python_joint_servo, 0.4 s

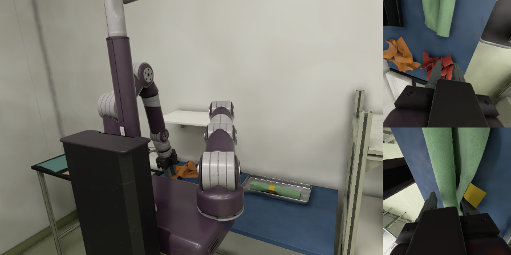R joints -22 72 -11 87 11 54 -76, 417 -5 853, -40 0 -92, 92 0 -40, 55. L joints 2 5 38 125 -7 -4 -85, 356 200 952, 26 0 -97, -97 -1 -26, 29. Torso joints 753. Base. Camera -503 -461 1480, 82 51 -27, 51 -86 -6
right.servo_j([-0.392, 1.264, -0.194, 1.513, 0.188, 0.947, -1.324])
right.gripper.move(0.055)
left.servo_j([0.042, 0.087, 0.665, 2.189, -0.124, -0.066, -1.478])
left.gripper.move(0.029)
torso.move(0.753)
base.move(0.000, 0.000, 0.000)

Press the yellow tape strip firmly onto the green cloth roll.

right.servo_j([-0.423, 1.146, -0.162, 1.675, 0.168, 0.754, -1.289])
right.gripper.move(0.075)
